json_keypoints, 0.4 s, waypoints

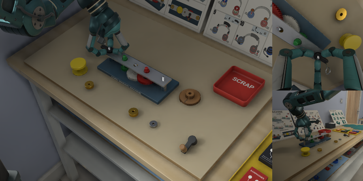R 489 -167 64, 0 -1 -100, 41 91 0, 24, tips 0 -20 136, 17 10 136, -17 10 136. Base. Camera -441 -454 894, 67 16 -72, 13 -99 -9
{"arm": {"points": [489.2, -166.2, 183.6, 480.4, -186.9, 63.7, 498.3, -146.9, 63.5], "thumb": [0.0, -20.5, 136.1], "index": [17.4, 10.1, 135.9], "middle": [-17.3, 10.0, 136.0]}, "base": [0.0, 0.0, 0.000]}

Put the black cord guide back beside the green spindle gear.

{"arm": {"points": [489.1, -166.2, 186.5, 478.7, -190.7, 66.6, 500.0, -143.0, 66.4], "thumb": [0.0, -25.4, 136.2], "index": [21.1, 11.6, 136.0], "middle": [-20.8, 11.9, 136.1]}}
